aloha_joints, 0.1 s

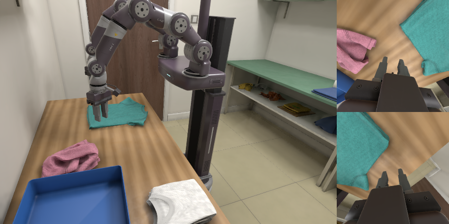R joints 1 46 15 86 0 33 -52, 510 -198 887, 0 0 -100, 78 -62 0, 31. L joints 0 47 13 87 0 32 -51, 511 190 886, 1 0 -100, -78 -63 -1, 31. Torso joints 740. Base. Camera 537 1023 1326, -34 -82 -45, -93 36 5
[0.002, 0.820, 0.232, 1.524, -0.007, 0.554, -0.885, 0.33, 0.019, 0.802, 0.269, 1.494, -0.003, 0.569, -0.915, 0.33, 0.740, 0.000, 0.000, 0.000]

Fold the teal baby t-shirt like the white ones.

[0.056, 0.745, 0.272, 1.623, -0.008, 0.493, -0.810, 0.33, 0.065, 0.730, 0.307, 1.587, -0.006, 0.521, -0.832, 0.33, 0.740, 0.000, 0.000, 0.000]
